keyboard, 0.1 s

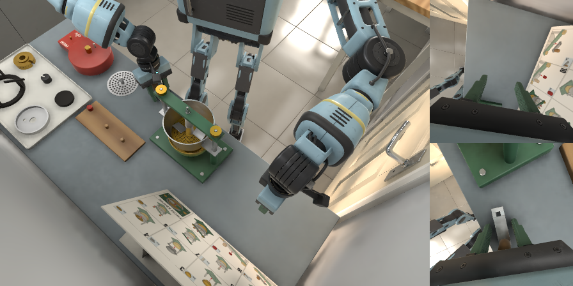R -162 868 598, 15 97 -21, -80 0 -60, 43. L 162 731 196, 0 100 0, -65 0 -76, 60. Base. Camera 884, 3 90 43, 100 -3 0

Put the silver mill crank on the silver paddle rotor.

R> x40
